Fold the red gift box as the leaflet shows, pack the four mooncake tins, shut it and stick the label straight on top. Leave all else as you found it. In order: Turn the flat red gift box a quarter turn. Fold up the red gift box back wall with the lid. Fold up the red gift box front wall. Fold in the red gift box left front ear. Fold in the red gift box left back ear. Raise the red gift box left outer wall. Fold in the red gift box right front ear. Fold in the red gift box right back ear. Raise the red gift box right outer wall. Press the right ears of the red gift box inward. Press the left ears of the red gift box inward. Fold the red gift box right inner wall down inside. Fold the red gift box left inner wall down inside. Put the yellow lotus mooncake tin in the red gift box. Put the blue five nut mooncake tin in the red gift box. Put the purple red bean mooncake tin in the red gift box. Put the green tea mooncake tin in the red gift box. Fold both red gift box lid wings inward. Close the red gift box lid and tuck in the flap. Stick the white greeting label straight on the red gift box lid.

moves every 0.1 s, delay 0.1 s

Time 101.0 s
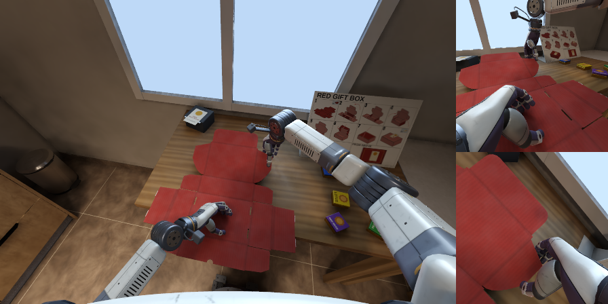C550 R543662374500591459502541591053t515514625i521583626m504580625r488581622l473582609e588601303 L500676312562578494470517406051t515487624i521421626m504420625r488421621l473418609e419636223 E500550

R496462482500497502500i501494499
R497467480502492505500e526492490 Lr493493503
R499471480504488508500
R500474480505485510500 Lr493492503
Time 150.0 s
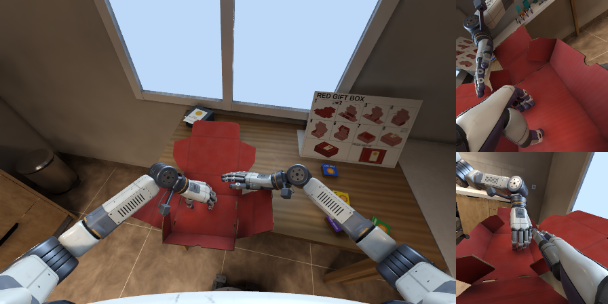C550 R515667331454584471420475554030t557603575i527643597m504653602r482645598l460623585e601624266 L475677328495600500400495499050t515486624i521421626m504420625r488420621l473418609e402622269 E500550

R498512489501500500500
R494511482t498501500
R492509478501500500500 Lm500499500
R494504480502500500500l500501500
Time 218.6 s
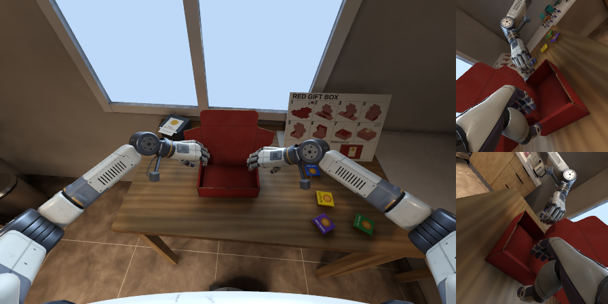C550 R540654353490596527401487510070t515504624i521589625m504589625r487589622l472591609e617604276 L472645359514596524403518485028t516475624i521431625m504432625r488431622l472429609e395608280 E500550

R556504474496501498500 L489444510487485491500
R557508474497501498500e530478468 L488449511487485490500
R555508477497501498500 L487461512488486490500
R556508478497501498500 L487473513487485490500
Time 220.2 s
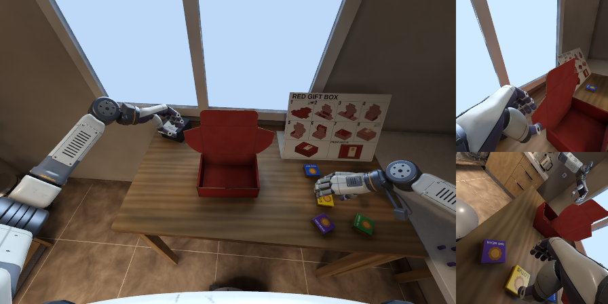C550 R594660330497598518401495514069t515504624i521589625m504589625r487589622l473591609e639582249 L455622376559580491461519410028t515475625i521431625m504432625r488431622l472429609e391602282 E500550

L488517510488485490500
L488522510488485490500
L488525511488485491500
L487527510488485491500
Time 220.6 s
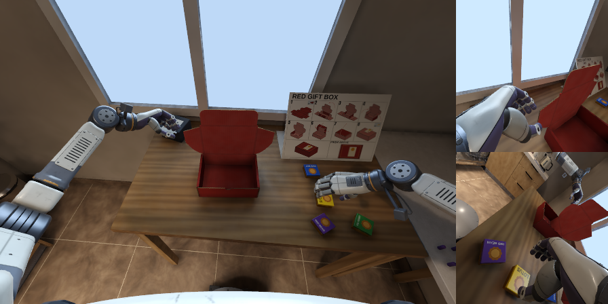C550 R594660330497598518401495514069t515504624i521589625m504589625r487589622l473591609e639582249 L450629380571570492481507402028t515475625i521431625m504432625r488431622l472429609e392605281 E500550

L490522508491488493500
L494514504495493496500
L499504502
hold
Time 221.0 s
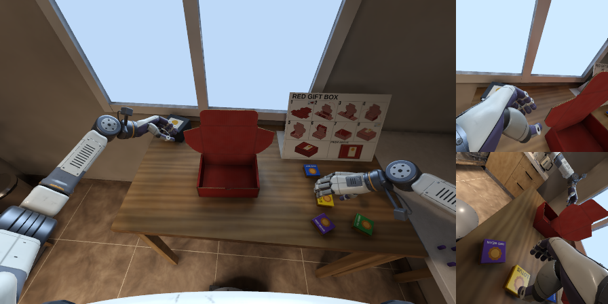C550 R594660330497598518401495514069t515504624i521589625m504589625r487589622l473591609e639582249 L448635382577564494493500400028t515475625i521431625m504432625r488431622l472429609e393607280 E500550

hold
hold
R503515503t500498500i500503500m500503500r500503500l500503499
R505529506
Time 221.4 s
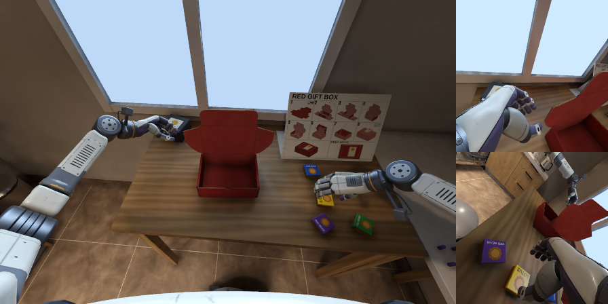C550 R594660330497598518401495514070t515504624i521589625m504589625r487589622l473591609e639582249 L448635382576564494493500400028t515475625i521431625m504432625r488431622l472429609e393607280 E500550

R505535506t500498500e491520509
R503529504e492516507
R502524502
R500521499
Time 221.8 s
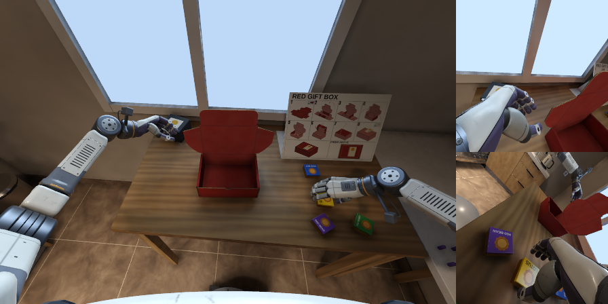C550 R596672332497598518401494514074t515502624i521592625m504591625r487592622l472594608e636589252 L448635382576564494493500400028t515475625i521431625m504432625r488431622l472429609e393607280 E500550

R500513499
hold
R500501500
hold
hold
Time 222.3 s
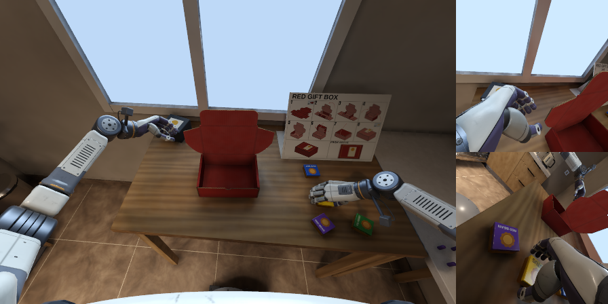C550 R596677332497598518401495514074t515502624i521592625m504591625r487592622l472594608e634593252 L448635382576564494493500400028t515475625i521431625m504432625r488431622l472429609e393607280 E500550

Rt500506500i500494500m500495500r500495500l500496501
hold
Rm500495500l500496501
Rt500505500i500494500m500495500r500495500l500493501
Rt500505500i500495500m500495500r500495500
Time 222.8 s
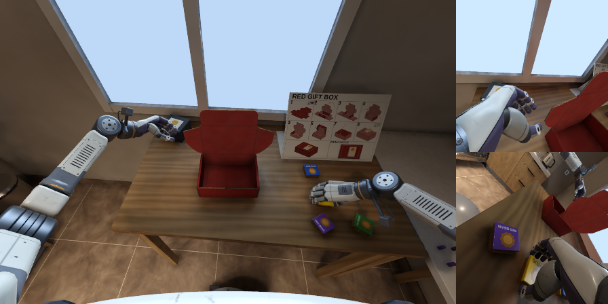C550 R596677332497598518401495514064t515508624i521586625m504587625r487587622l473589609e634593252 L448635382576564494493500400028t515475625i521431625m504432625r488431622l472429609e393607280 E500550

Ri500495500m500495500r500495500l500494500
Rt500504500i500495500m500495500r500495500l500496500
Rt500499500i500499500m500495500r500495500l500496500
Rt500503500i500499500m501500500r500495500l500497500
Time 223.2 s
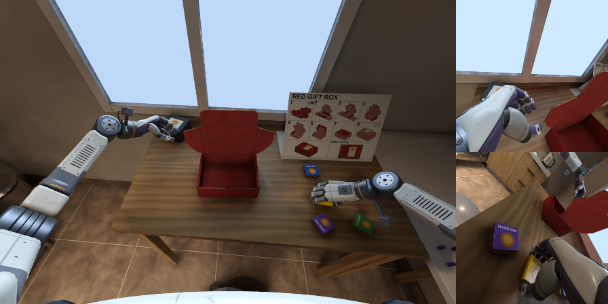C550 R596677332497598518401495514055t515511624i521581625m504582625r487582622l473582609e634593252 L448635382576564494493500400028t515475625i521431625m504432625r488431622l472429609e393607280 E500550

Rt500512499i500496500m500499500
Rt501521497i500491499m500498499r500498500
Rt501522497i500490499m500496499
Rt500522497i500488499m500493499r501497499l500498500
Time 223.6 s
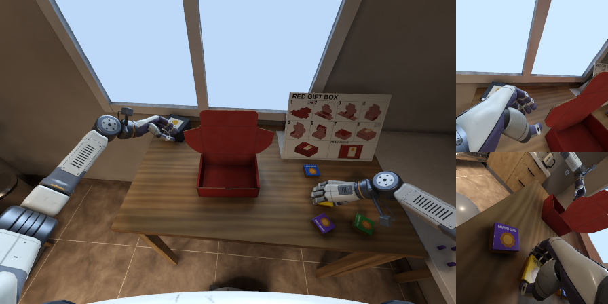C550 R596677332497598518401495514053t516512624i521580625m504581625r487580622l473579609e634593252 L448635382576564494493500400028t515475625i521431625m504432625r488431622l472429609e393607280 E500550

hold
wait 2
R499490501
R497472501
R487461505
